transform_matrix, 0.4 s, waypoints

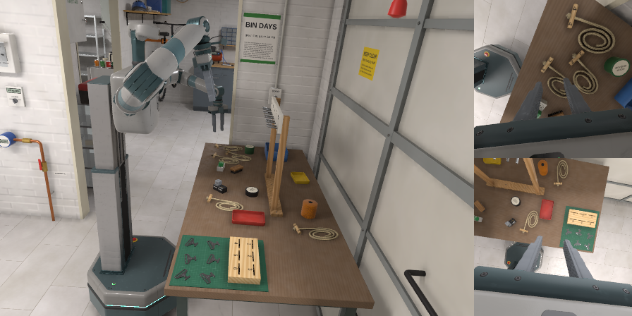R 434 -344 610, 25 0 -97, 0 -100 0, 48. L 441 492 198, 7 -6 -100, 82 57 2, 48. Base. Camera 504 -1640 899, 3 92 -39, 100 -1 8
right matrix: 0.969 -0.001 0.248 0.434 -0.002 -1.000 0.003 -0.344 0.248 -0.004 -0.969 0.610; gripper: 0.048
left matrix: -0.563 0.823 0.069 0.441 0.822 0.567 -0.060 0.492 -0.088 0.023 -0.996 0.198; gripper: 0.048
base: 0.000 0.000 0.000

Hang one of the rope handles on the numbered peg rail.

right matrix: 0.969 -0.001 0.248 0.435 -0.001 -1.000 0.003 -0.344 0.248 -0.003 -0.969 0.610
left matrix: -0.095 0.995 0.024 0.427 0.995 0.096 -0.038 0.446 -0.040 0.020 -0.999 0.115
